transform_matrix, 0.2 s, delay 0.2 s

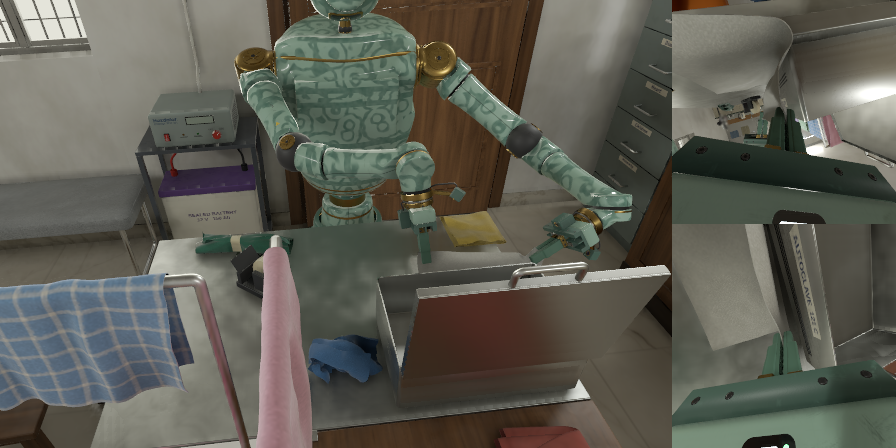R 559 152 104, 35 14 -93, 94 0 35, 2. L 568 391 98, 34 -86 -37, 88 15 46, 2. Base. Camera 1332 -43 769, -81 0 -59, 2 100 -3
right matrix: -0.051 0.936 0.350 0.559 0.990 0.001 0.142 0.152 0.133 0.353 -0.926 0.104; gripper: 0.002
left matrix: 0.339 0.877 0.342 0.568 0.481 0.151 -0.864 0.391 -0.809 0.457 -0.370 0.098; gripper: 0.002
base: 0.000 0.000 0.000

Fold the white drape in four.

right matrix: -0.063 0.903 0.426 0.539 0.990 0.002 0.141 0.152 0.127 0.430 -0.894 0.094; gripper: 0.003
left matrix: 0.526 0.808 0.264 0.551 0.478 -0.025 -0.878 0.392 -0.703 0.588 -0.400 0.088; gripper: 0.003
